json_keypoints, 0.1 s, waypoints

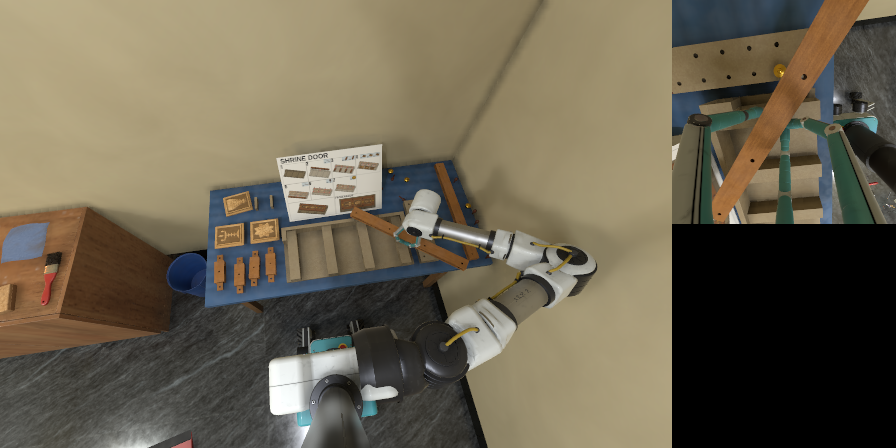R 429 -343 99, 0 0 -100, -81 59 0, 23, tips 0 -42 199, 3 5 199, -5 5 199. Base. Camera 40 -20 1155, 43 -5 -90, -13 -99 -1
{"arm": {"points": [429.0, -343.1, 219.4, 446.3, -356.1, 99.4, 411.4, -330.7, 99.4], "thumb": [0.0, -42.0, 198.8], "index": [3.0, 4.6, 199.5], "middle": [-4.5, 4.6, 199.3]}, "base": [0.0, 0.0, 0.000]}

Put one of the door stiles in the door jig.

{"arm": {"points": [456.9, -249.6, 219.1, 479.8, -259.1, 99.0, 433.0, -240.8, 99.2], "thumb": [0.0, -21.1, 194.8], "index": [-19.9, -11.5, 185.9], "middle": [17.9, -10.5, 186.6]}, "base": [0.2, -0.1, 0.000]}
